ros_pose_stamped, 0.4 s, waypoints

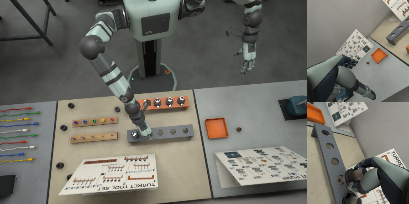R 615 -159 165, 0 0 -100, 95 30 0, 39, tips 13 14 104, 20 65 105, 5 65 105, -8 36 48. L 429 345 355, 0 0 -100, -100 0 0, 81, tips 13 10 103, 18 -89 104, 3 -89 105, -11 -90 102. Base. Camera 785 -162 1087, -33 7 -94, 23 97 0
right_pose: {position: {x: 0.6149, y: -0.1589, z: 0.1649}, orientation: {x: -0.590, y: -0.807, z: 0.001, w: 0.002}}
right_gripper: {position: 0.0386}
right_thumb: {thumb_x: 0.0126, thumb_y: 0.0138, thumb_z: 0.1044}
right_index: {index_x: 0.0204, index_y: 0.0651, index_z: 0.1054}
right_middle: {middle_x: 0.0050, middle_y: 0.0649, middle_z: 0.1049}
right_ring: {ring_x: -0.0082, ring_y: 0.0357, ring_z: 0.0475}
left_pose: {position: {x: 0.4293, y: 0.3450, z: 0.3547}, orientation: {x: 0.707, y: -0.707, z: 0.000, w: 0.001}}
left_gripper: {position: 0.0806}
left_thumb: {thumb_x: 0.0126, thumb_y: 0.0103, thumb_z: 0.1033}
left_index: {index_x: 0.0177, index_y: -0.0890, index_z: 0.1043}
left_middle: {middle_x: 0.0034, middle_y: -0.0895, middle_z: 0.1053}
left_ring: {ring_x: -0.0105, ring_y: -0.0901, ring_z: 0.1021}
base: {forward: 0.0000, left: 0.0000, turn_left: 0.000}

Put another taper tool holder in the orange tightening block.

right_pose: {position: {x: 0.5551, y: -0.1500, z: 0.1977}, orientation: {x: -0.761, y: -0.649, z: 0.000, w: 0.004}}
right_gripper: {position: 0.0242}
right_thumb: {thumb_x: 0.0146, thumb_y: 0.0386, thumb_z: 0.0982}
right_index: {index_x: 0.0188, index_y: 0.0515, index_z: 0.1029}
right_middle: {middle_x: 0.0049, middle_y: 0.0523, middle_z: 0.1014}
right_ring: {ring_x: -0.0082, ring_y: 0.0349, ring_z: 0.0481}
left_pose: {position: {x: 0.4296, y: 0.3451, z: 0.3545}, orientation: {x: 0.707, y: -0.707, z: 0.000, w: 0.001}}
base: {forward: 0.0000, left: -0.0002, turn_left: 0.000}
